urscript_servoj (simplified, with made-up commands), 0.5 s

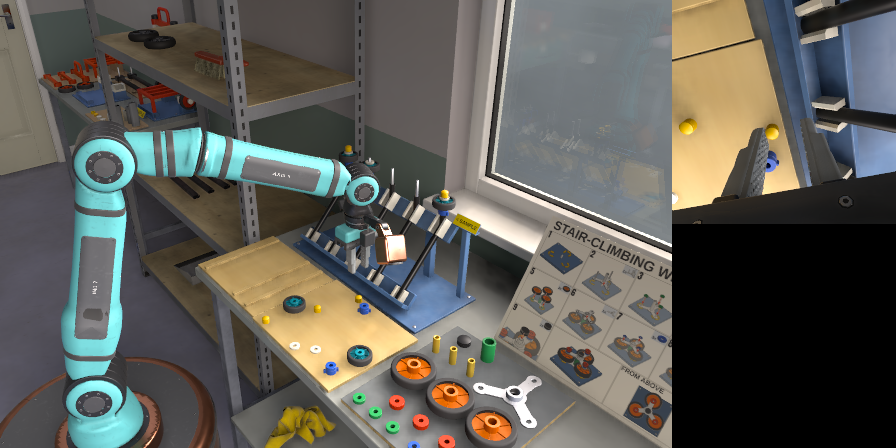R joints -58 9 101 0 71 68, 415 567 94, -1 0 -100, 17 98 0, 31. Base. Camera 1237 -387 924, -60 63 -49, 74 68 -2
servoj([-1.0117, 0.1525, 1.7590, 0.0042, 1.2321, 1.1852])
rq_move(184)
set_base([0.000, 0.000, 0.0000])

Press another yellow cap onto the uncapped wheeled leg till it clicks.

servoj([-0.9589, 0.1536, 1.8226, -0.0022, 1.1657, 1.1355])
set_base([0.000, 0.000, 0.0003])
